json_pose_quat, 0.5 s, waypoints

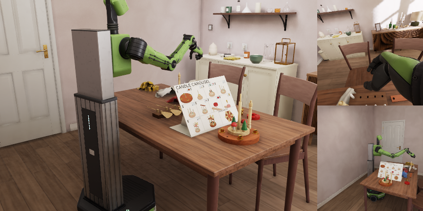R 788 -53 319, 29 54 -79, 84 -53 -6, 32, tips 15 23 125, 23 70 125, 7 70 126, -10 40 66. Base. Camera -1135 -1407 672, 71 64 -30, 66 -75 -2
{"arm": {"position": [0.788, -0.053, 0.319], "rotation": [0.179, -0.833, -0.449, -0.268], "gripper": 0.032, "thumb": [0.015, 0.023, 0.125], "index": [0.023, 0.070, 0.125], "middle": [0.007, 0.070, 0.126], "ring": [-0.010, 0.040, 0.066]}, "base": [0.000, 0.000, 0.000]}

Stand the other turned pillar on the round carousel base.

{"arm": {"position": [0.788, -0.053, 0.275], "rotation": [0.178, -0.834, -0.449, -0.268], "middle": [0.007, 0.071, 0.125], "ring": [-0.010, 0.041, 0.065]}}
